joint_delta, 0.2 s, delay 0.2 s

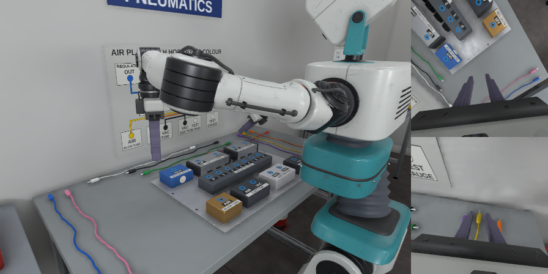R joints 85 53 -107 91 -137 41 -114, 662 -321 22, 70 -2 -72, -1 -100 1, 36. L joints 133 72 -126 101 -77 93 -95, 419 422 172, 0 0 -100, -87 50 0, 36. Torso joints 372. Base. Camera -167 799 462, 67 -66 -33, -70 -71 1

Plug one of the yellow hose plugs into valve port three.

R486495501492486492511500 B500500500
